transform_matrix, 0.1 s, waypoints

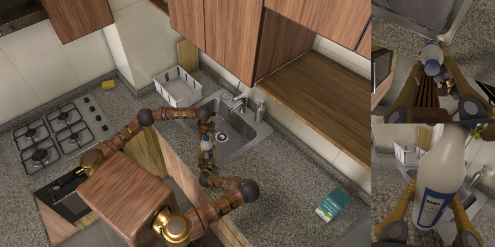R 524 -15 1016, 81 57 -12, 57 -82 -1, 66. L 518 -21 1127, 4 0 -100, 36 -93 2, 50. Camera -112 -517 2272, 44 44 -78, 62 -78 -9
right matrix: 0.105 0.571 0.814 0.524 0.062 -0.821 0.568 -0.015 0.993 -0.009 -0.121 1.016; gripper: 0.066
left matrix: 0.932 0.361 0.040 0.518 0.361 -0.933 -0.002 -0.021 0.036 0.016 -0.999 1.127; gripper: 0.050

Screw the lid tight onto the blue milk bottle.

right matrix: 0.100 0.566 0.818 0.525 0.072 -0.825 0.561 -0.015 0.992 0.003 -0.123 1.016; gripper: 0.057
left matrix: 0.440 0.898 -0.010 0.518 0.898 -0.440 0.012 -0.020 0.006 -0.014 -1.000 1.125
